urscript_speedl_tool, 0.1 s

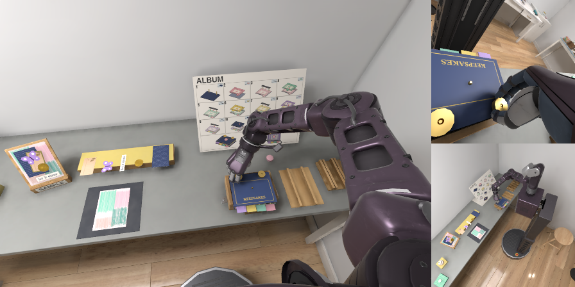R 79 647 332, 0 100 0, -64 0 -77, 16, tips 12 25 104, 19 52 104, 5 55 105, -8 34 55, -18 33 49. Base. Camera 1575, 0 81 59, 100 0 0

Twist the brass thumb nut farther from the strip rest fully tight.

speedl(in_tool([0.006, 0.001, -0.002, -0.01, 0.01, 0.96]), a=5)
rq_move(253)
set_thumb([0.002, 0.006, -0.011])
set_index([0.000, 0.000, 0.000])
set_middle([0.006, -0.010, -0.020])
set_ring([0.000, 0.000, 0.000])
set_little([0.000, 0.000, 0.000])
set_base([0.000, 0.000, 0.00])
